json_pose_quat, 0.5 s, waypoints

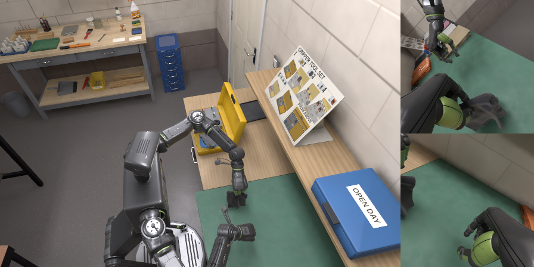R 440 -213 129, 0 21 -98, 100 1 0, 11, tips 15 28 124, 15 65 125, 6 43 74, -10 40 66, -21 39 60. L 460 -1 142, 2 0 -100, 12 99 0, 0, tips 16 -41 123, 16 -56 124, 7 -45 63, -10 -43 56, -22 -42 51. Base. Camera 207 -699 1397, 8 68 -73, 98 -18 -6
{"right": {"position": [0.440, -0.213, 0.129], "rotation": [0.074, -0.698, -0.708, -0.073], "gripper": 0.011, "thumb": [0.015, 0.028, 0.124], "index": [0.015, 0.065, 0.125], "middle": [0.006, 0.043, 0.074], "ring": [-0.010, 0.040, 0.066], "little": [-0.021, 0.039, 0.060]}, "left": {"position": [0.460, -0.001, 0.142], "rotation": [0.009, 0.060, 0.998, 0.000], "gripper": 0.000, "thumb": [0.016, -0.041, 0.123], "index": [0.016, -0.056, 0.124], "middle": [0.007, -0.045, 0.063], "ring": [-0.010, -0.043, 0.056], "little": [-0.022, -0.042, 0.051]}, "base": [0.000, 0.000, 0.000]}

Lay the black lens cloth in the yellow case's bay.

{"right": {"position": [0.440, -0.213, 0.130]}, "left": {"position": [0.431, 0.192, 0.134], "rotation": [0.043, 0.022, 0.999, -0.003], "thumb": [0.016, -0.049, 0.120], "index": [0.018, -0.048, 0.120], "middle": [0.007, -0.044, 0.063], "ring": [-0.011, -0.042, 0.056], "little": [-0.021, -0.041, 0.051]}}
